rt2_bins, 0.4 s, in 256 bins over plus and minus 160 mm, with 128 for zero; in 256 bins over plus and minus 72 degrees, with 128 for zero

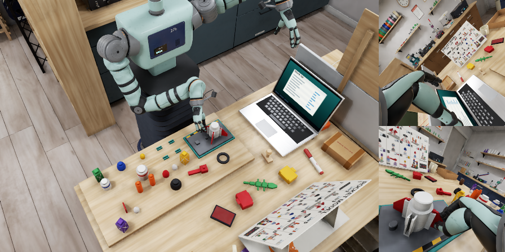R 396 -20 62, 37 16 -92, 59 -80 10, 0, tips 13 34 103, 18 43 106, 2 46 105. L 438 340 440, 0 0 -100, -100 0 0, 81, tips 13 10 103, 18 -89 104, 3 -90 105. Base. Camera 1097 -550 1254, -51 32 -80, 56 83 -2

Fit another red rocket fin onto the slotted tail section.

0 128 128 126 128 128 128 254 126 117 137 130 137 135 127 132 130 128 128 128 128 128 128 0 128 128 128 128 128 128 128 128 128 128 128 128
